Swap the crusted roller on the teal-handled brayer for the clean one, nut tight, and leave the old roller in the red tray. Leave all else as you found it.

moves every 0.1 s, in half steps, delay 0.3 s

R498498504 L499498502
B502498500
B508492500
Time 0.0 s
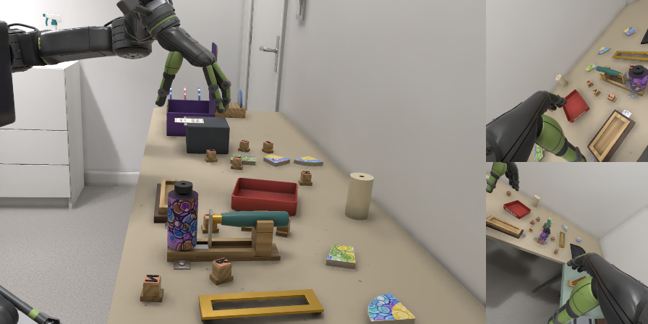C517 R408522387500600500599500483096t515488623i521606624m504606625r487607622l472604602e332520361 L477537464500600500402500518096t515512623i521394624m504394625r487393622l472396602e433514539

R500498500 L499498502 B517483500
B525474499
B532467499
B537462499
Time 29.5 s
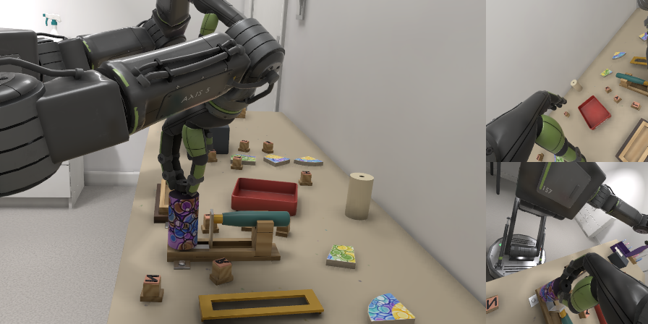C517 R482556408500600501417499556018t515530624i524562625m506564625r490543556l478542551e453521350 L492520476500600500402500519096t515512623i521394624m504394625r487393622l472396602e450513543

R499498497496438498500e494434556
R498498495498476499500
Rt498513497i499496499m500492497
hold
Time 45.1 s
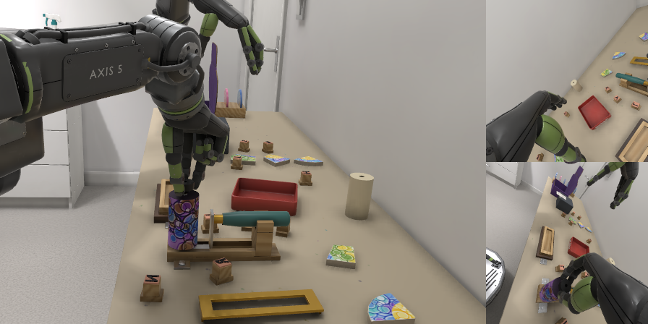C517 R482556408500600500509500600018t515530624i524562625m505563625r490543556l478542551e439518326 L492520475500600500402500519096t515512623i521394624m504394625r487393622l472396602e450513542

R498500499498390499500
R497500501497390501500e542482598
R497500501496392500500e532452597
R498500499496396498500e518440587
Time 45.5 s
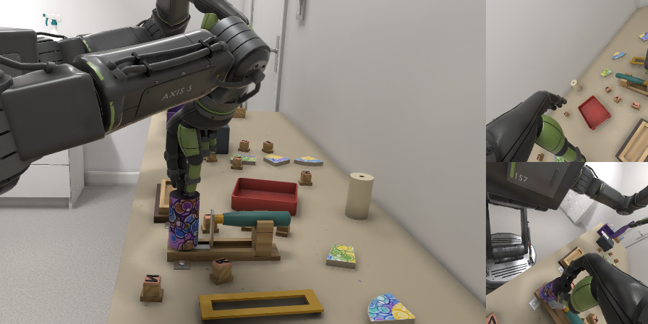C517 R482556408500600501435500576019t515530624i523563625m507564625r490543556l478542551e451522343 L492520475500600500402500519096t515512623i521394624m504394625r487393622l472396602e450513543

R498500499498400499500t500518494i499492497m499490495e503422582
R499496497498418499500e493414571
R498488495496456498500e490438544
R498480495t500515496i499495499m500491497e491466520
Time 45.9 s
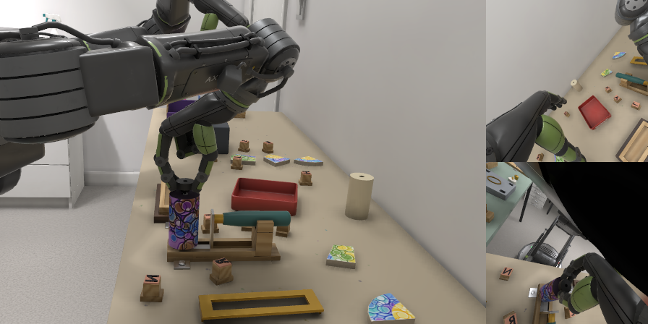C517 R482556409500600502400500509018t515530624i523563625m507564625r490543556l478542551e455510361 L492520476500600500402500519096t515512623i521394624m504394625r487393622l472396602e450513543

R497478496e493478512
R499482497i499494498e494482511
R498490499t501514496i499494498
Rt501513496
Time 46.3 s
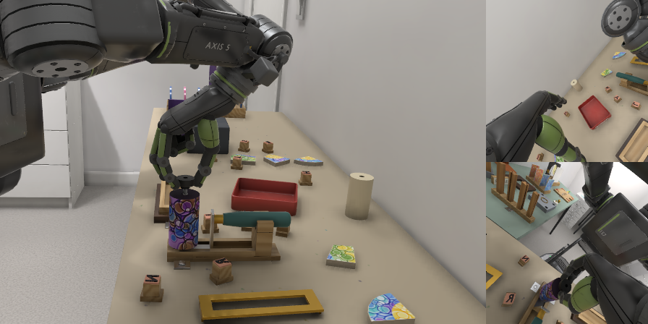C517 R482553409500600501402500480018t514530624i524563625m506564625r490543556l478542551e453500367 L492520476500600500402500519096t515512623i521394624m504394625r487393622l472396602e451513542

hold
Rt501512497i499496499m500492497
R497492496500502500500 Lt500491501i500509501m500509500r500510500l500507504
R499482493500508500500 Lt500489501i500512501m500512500r500512500l500509505
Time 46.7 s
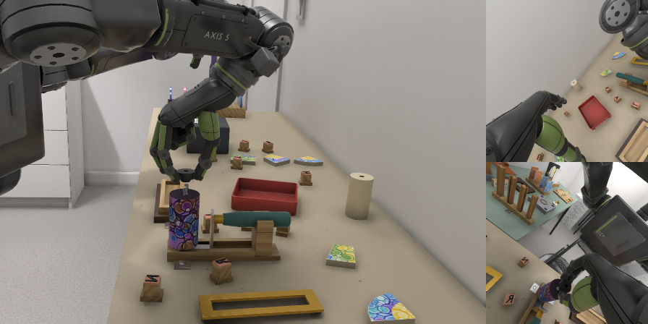C517 R482552409500600500402500480019t514530624i524562625m506564625r490543556l478542551e452499368 L492520476500600500402500519096t515512623i521394624m504394625r487393622l472396602e450513542

R500476488500518500500e492482493 Lt500487501i500513501m500512500r500512500l501509504
R500482484500528500500 Lt500488500i500511500m500512500r500512500l501510504
R502490480500534500500 Lt500492501i500504500m500502500r500506500l500505502
R503496479500536500500 Lt500498500m500502500r500502500l500505502
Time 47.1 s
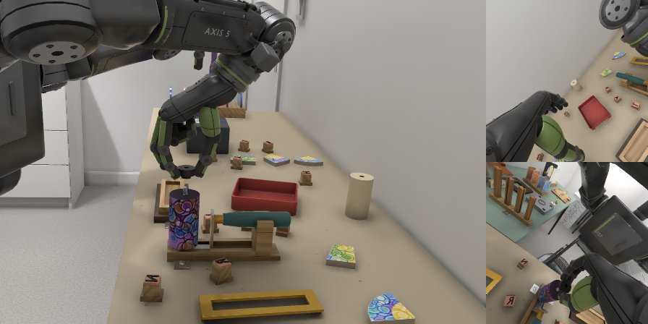C517 R483549408500600500401500487019t514530624i524563625m506564625r490543556l478542551e452497367 L492520476500600500402500519081t515501624i521406626m504405625r488405622l472404607e450513542

R503496479501536498500t501511497 Lt500492500i500503500m500502500r500502500
R501496478500538500500 Lt501477498i500512500m500508500
R501496478500538500500 Lt500499500i500501500m500501500
R502496480500536500500e493512462 Li500498500m500501500
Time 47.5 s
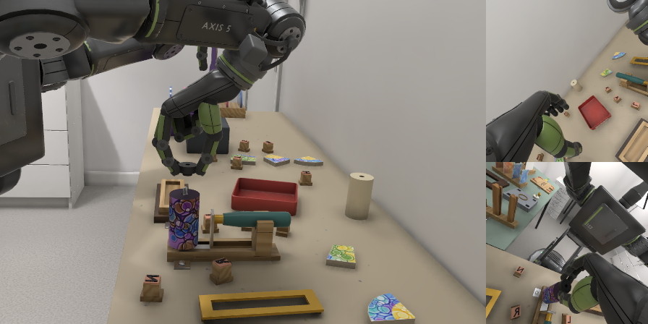C517 R484548404500600500401500513019t514530624i524563625m506564625r490543556l478542551e450497360 L492520475500600500402500519068t515493625i521412626m504410625r488411622l472411609e450513543

R502496480500536500500e492516459 Ll500499500
R503496479500536500500e491516459
R501496478501536498500e486506458
R503496479501538498500e483498461
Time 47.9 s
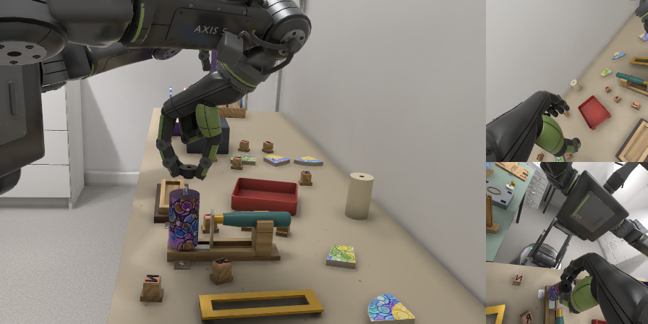C517 R484547400500600499408500540019t515530624i524563625m506564625r490543556l478542551e448499352 L492520476500600500402500519062t515491625i521414626m504413625r488413622l472412609e450513543

R503496479500538500500e482500463 L496500491500504500500
R503494479500536500500e483508461 L493506476500512500500
R501496478500536500500e482516458 L492514457500520500500
R501496478503536499500e482516458 L489522437500530500500
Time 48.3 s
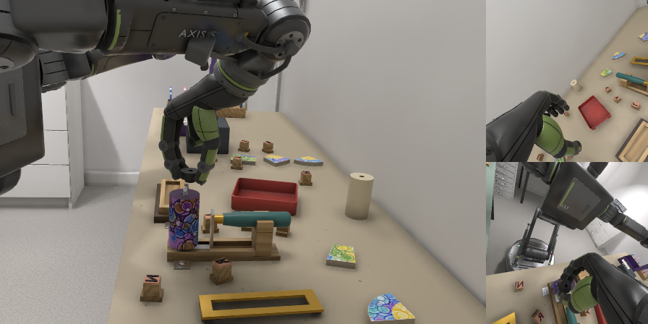C517 R486547395500600499423500564019t515530624i524563625m506564625r490543556l478542551e445499343 L492520475500600500402500520064t515492625i521414626m504413625r488413622l473412609e450513542

R503496479503536499500e479516459 L487526424500536500500
R502496480500538500500e481510464 L484526421500538500500
R502496480500538500500e479514463 L486528422500538500500
R503494479500536500500e476512464 L486528422500536500500
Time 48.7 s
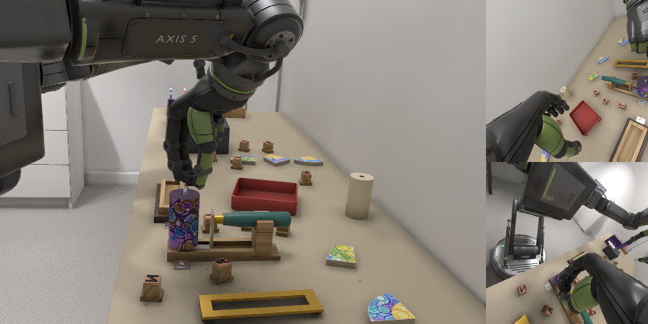C517 R486546391500600500443500582019t515530624i524563625m506564625r490543556l478542551e441502334 L490525463500600500408500539064t515492625i521414626m504413625r488413622l473412609e455514538

R503496479500536500500 L486526422498536499500
R502496480500536500500 L486526422498538499500
R502496480501536498500 L487528424500538500500
R502494480501536498500 L487528424500538500500
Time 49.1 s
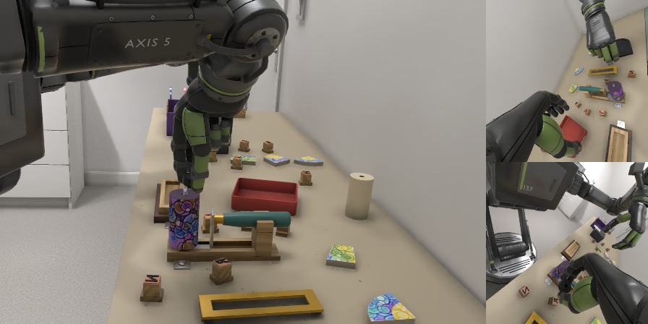C517 R487546386499600500468500595019t515530624i524563625m506564625r490543556l478542551e436504326 L487531446500600501423500563064t515492625i521414626m504413625r488413622l473412609e462516530

R502496480500538500500 L487528423498538499500
R502496480500538500500e470488479 L486526422498538499500
R503494481498536499500 L487528424500538500500
R502494480500536500500 L486532426499536502500
